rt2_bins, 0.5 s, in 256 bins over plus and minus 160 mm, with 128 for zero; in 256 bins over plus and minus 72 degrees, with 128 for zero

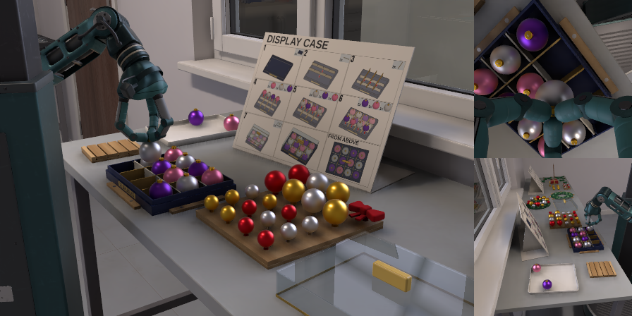R 22 -267 109, -6 -6 -100, 64 76 -9, 5, tips 0 -11 136, 10 6 136, -9 5 136. Base. Camera -1078 -404 449, 94 -3 -33, -4 -100 -3

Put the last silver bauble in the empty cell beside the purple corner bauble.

0 112 132 96 128 128 123 255 128 128 128 128 128 128 128 128 128 128 128 128
